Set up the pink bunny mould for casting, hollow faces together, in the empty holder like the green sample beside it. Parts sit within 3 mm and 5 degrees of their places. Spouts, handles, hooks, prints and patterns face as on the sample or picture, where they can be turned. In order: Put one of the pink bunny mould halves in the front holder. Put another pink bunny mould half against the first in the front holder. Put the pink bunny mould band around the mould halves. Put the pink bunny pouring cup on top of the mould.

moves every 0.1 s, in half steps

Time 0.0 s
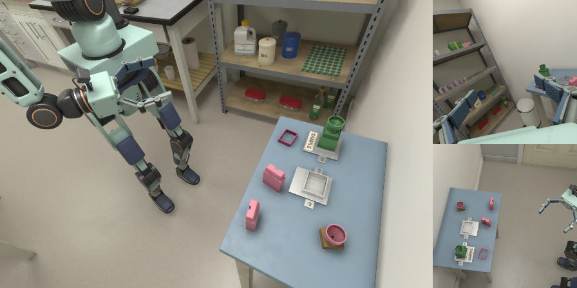C551 R454582375590507543542513410138e378492364

hold
B501498500
B502493500
B504487500
B506480500
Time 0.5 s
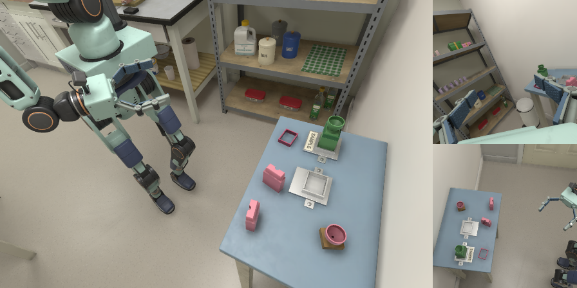C551 R452582372590508543541513410138e377492361

B508475500
B510471500
B511468500
B511466499
B511466499
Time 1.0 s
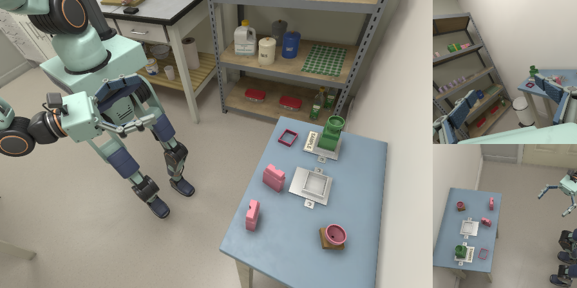C551 R446582355590507543541513410138e371492346

B511467500
B510469500
B509473500
B507478500
B505484500
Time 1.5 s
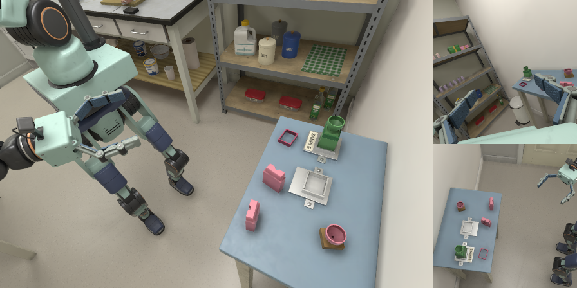C551 R440582340590507543541513410138e365492330

B503490500
hold
hold
hold
hold
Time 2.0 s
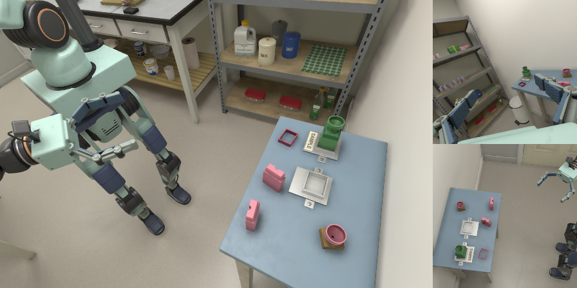C551 R440582339590507543541513410138e364492328

hold
hold
R509506495499504503460
R521516488496508506460
R540530477493514511460
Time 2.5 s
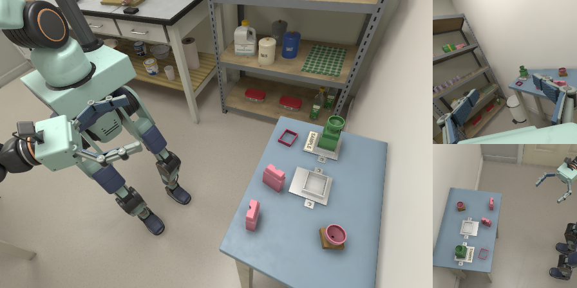C551 R443584337592511539537512408127e365492328

R556540467490520514460
R565548462490524519460
R570552459489528521466
R572552459490530521500
R572552457491530522500
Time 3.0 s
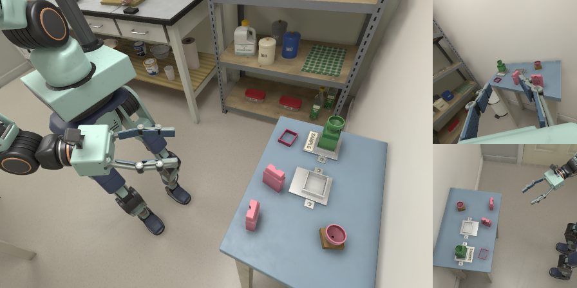C551 R461598326595529515513508401073e373492326

R569552456494530524500
R570552458494530524500
R572554457494530524500
R570552458496530525500
R570552459498530524500
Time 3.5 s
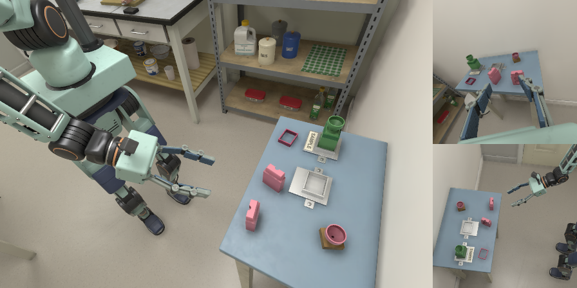C551 R480612315587549489486504401072e389494325

R569552460498530524500
R561546463499526522500
R550536469500522517500
R534526477500518513500
R521516486499512509500
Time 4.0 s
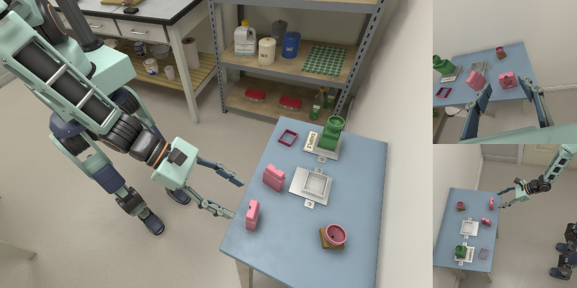C551 R494622307574561474466500406073e410496330

R510506492
hold
hold
hold
hold
R505510496
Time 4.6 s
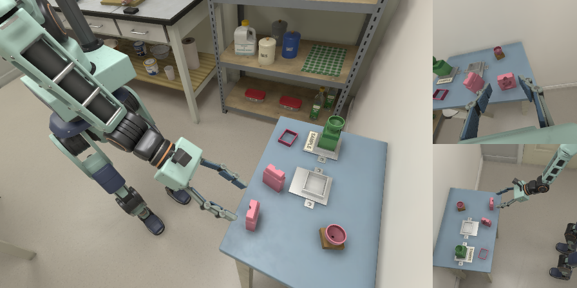C551 R494622306573562472465499406072e413496331

R511522494
R517534489
R524540485e518540481
R526540489e519540482
R524534491e519534489
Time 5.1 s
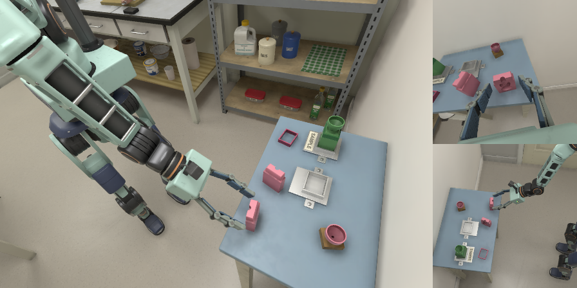C551 R500631304573562472465499406072e418506327

R519524493e515524495
R511516496e509516497
R506508498
hold
hold
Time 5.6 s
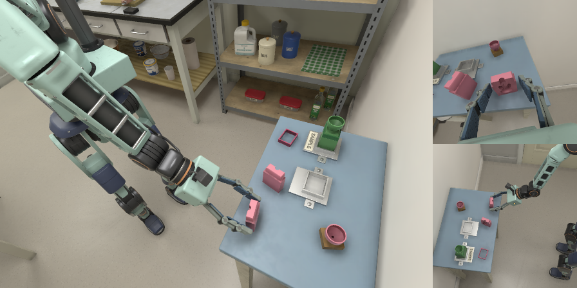C551 R503635303573562472465499406073e420510326

hold
R500500500501500502470
hold
R500498500500500500500
hold
hold
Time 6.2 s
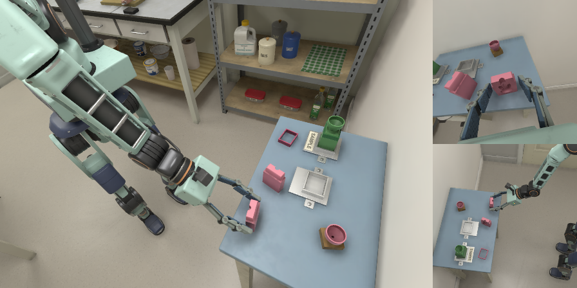C551 R503635303573563472465499406067e420509326

hold
hold
hold
hold
hold
R503490501
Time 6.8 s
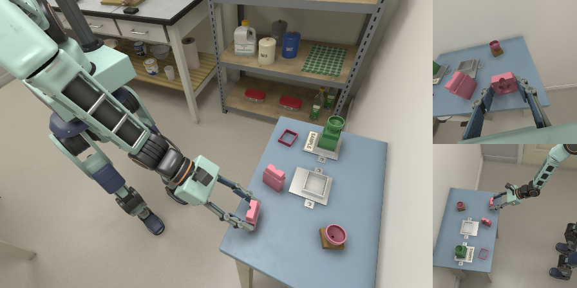C551 R503635303573563472465499406055e420509326

R508476504500502500500
R518452508500504500500
R531436514500504500500e524444555
R548436521500506500500e548442580
R565446527500506500500e577454606
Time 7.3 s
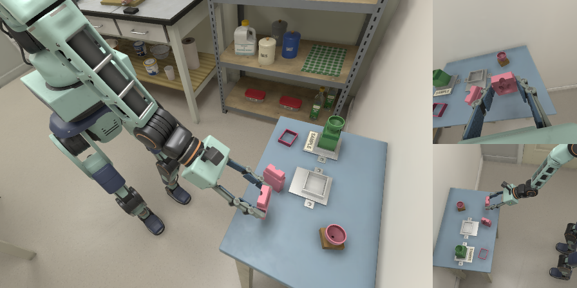C551 R511621306572563470462500408055e425498338

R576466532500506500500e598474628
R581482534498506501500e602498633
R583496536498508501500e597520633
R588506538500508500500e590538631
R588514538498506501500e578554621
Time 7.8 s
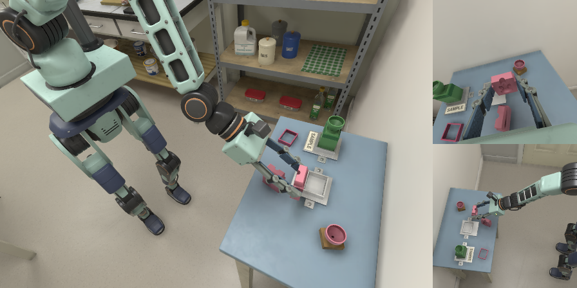C551 R534618316570563467457500410055e450499371

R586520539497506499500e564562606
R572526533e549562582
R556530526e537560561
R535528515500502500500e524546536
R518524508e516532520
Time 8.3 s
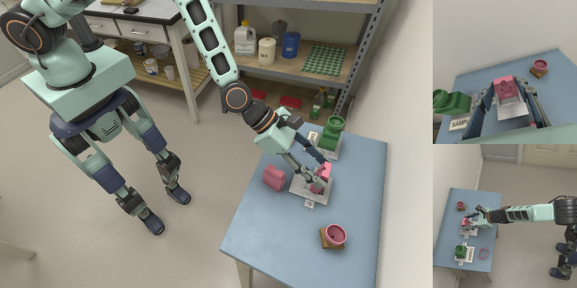C551 R549624323569562464454499411055e461514391

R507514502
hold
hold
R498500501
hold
